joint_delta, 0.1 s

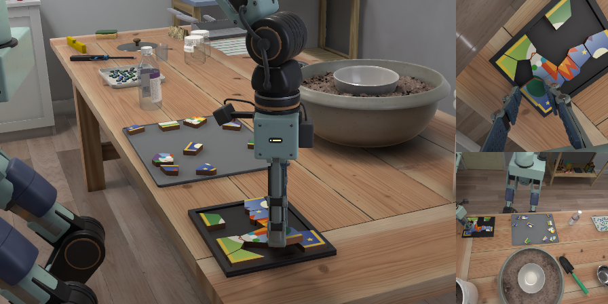R joints 33 61 -2 78 3 41 -22, 516 -330 54, 0 0 -100, 23 97 0, 45. Torso joints 270. Base. Camera 359 -1178 510, 9 93 -37, 99 -11 -3

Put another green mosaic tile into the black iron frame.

R499505495495503497510492
